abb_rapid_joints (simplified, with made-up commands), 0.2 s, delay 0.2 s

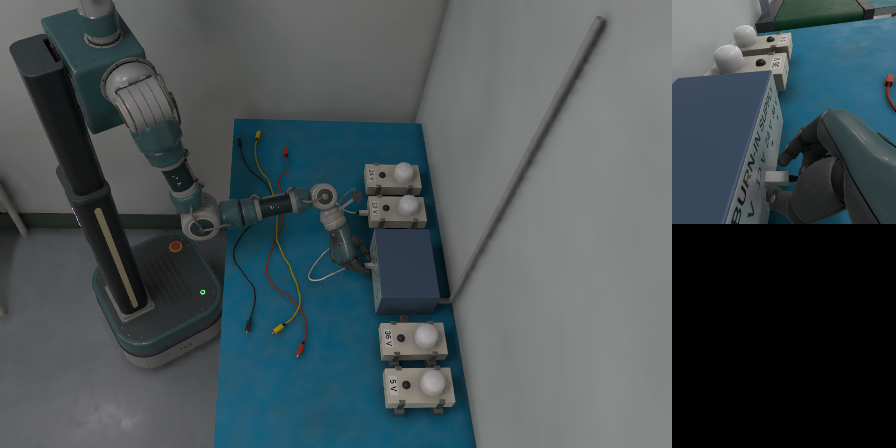R joints 5 16 18 85 -39 -77 134, 451 -549 802, 53 -47 -71, -67 -74 -1, 12, tips 14 28 124, 15 66 125, 6 43 67, -10 41 60, -22 39 55. Torso joints 748. Base. Camera -192 -1138 2224, 37 43 -82, 83 -55 9
MoveAbsJ [4.9,16.0,17.8,85.0,-39.0,-76.6,133.7], v10, fine, tool0;
g_MoveTo 11.7;
Set_thumb [13.6,28.1,123.9];
Set_index [15.1,66.3,125.4];
Set_middle [6.2,43.3,67.4];
Set_ring [-10.1,41.1,60.1];
Set_little [-21.5,39.2,55.0];
Set_torso [748.4];
Set_base [0.0,0.0,0.0];

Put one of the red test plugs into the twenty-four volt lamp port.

MoveAbsJ [-1.7,15.3,17.7,98.8,-35.4,-78.2,125.7], v300, fine, tool0;
g_MoveTo 11.0;
Set_thumb [14.0,28.7,124.2];
Set_index [15.0,66.1,125.3];
Set_middle [6.2,43.1,72.9];
Set_ring [-10.0,40.5,65.7];
Set_little [-21.6,39.5,58.1];
Set_base [0.1,0.0,0.0];
